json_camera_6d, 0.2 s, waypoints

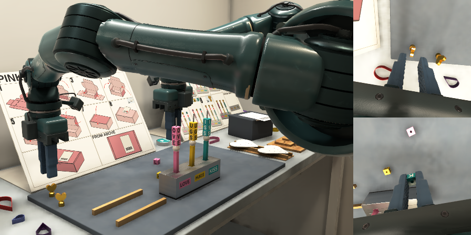R -9 43 991, -1 97 22, 58 -17 80, 13. L -275 112 832, -1 97 23, 67 18 -72, 21. Base. Camera 370, 1 -98 -22
{"right": {"position": [-0.009, 0.043, 0.991], "rotation": [-0.816, -0.138, 0.561, 0.578, -0.175, 0.797], "gripper": 0.013}, "left": {"position": [-0.275, 0.112, 0.832], "rotation": [0.741, -0.146, 0.655, 0.671, 0.182, -0.719], "gripper": 0.021}, "base": [0.000, 0.000, 0.000]}

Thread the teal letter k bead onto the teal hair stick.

{"right": {"position": [0.004, 0.002, 0.971], "rotation": [-0.834, -0.127, 0.537, 0.552, -0.181, 0.814], "gripper": 0.008}, "left": {"position": [-0.275, 0.112, 0.832], "rotation": [0.746, -0.149, 0.649, 0.666, 0.180, -0.724], "gripper": 0.021}, "base": [-0.001, 0.000, 0.000]}
